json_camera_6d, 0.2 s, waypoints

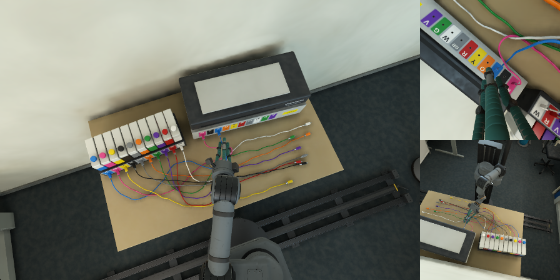R 69 16 1241, 6 -75 66, -3 66 75, 27. Base. Camera 1303, -1 -27 -96
{"arm": {"position": [0.069, 0.016, 1.241], "rotation": [0.998, 0.064, -0.023, -0.025, 0.660, 0.751], "gripper": 0.027}, "base": [0.000, 0.000, 0.000]}

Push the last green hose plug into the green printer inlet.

{"arm": {"position": [0.119, 0.011, 1.246], "rotation": [0.973, 0.222, -0.067, -0.096, 0.650, 0.754], "gripper": 0.027}, "base": [0.000, 0.000, 0.000]}
